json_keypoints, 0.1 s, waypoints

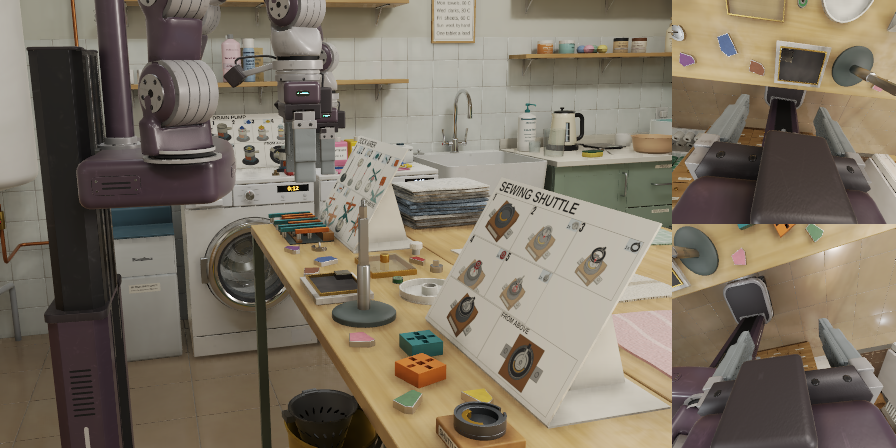R 234 -389 327, 0 0 -100, 0 -100 0, 94. L 344 73 267, 0 0 -100, 0 -100 0, 94. Base. Camera 109 -1363 461, 17 96 -22, 98 -18 -2
{"right": {"points": [234.4, -389.0, 446.8, 234.0, -331.7, 326.9, 234.0, -445.7, 326.6]}, "left": {"points": [343.9, 73.0, 387.5, 343.7, 16.2, 267.4, 343.7, 130.2, 267.6]}, "base": [0.0, 0.0, 0.000]}

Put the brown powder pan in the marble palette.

{"right": {"points": [232.5, -387.4, 447.6, 232.4, -330.3, 327.7, 232.4, -444.3, 327.6]}, "left": {"points": [342.1, 74.6, 387.9, 342.1, 17.5, 268.0, 342.2, 131.5, 267.9]}, "base": [0.9, -0.7, -0.001]}
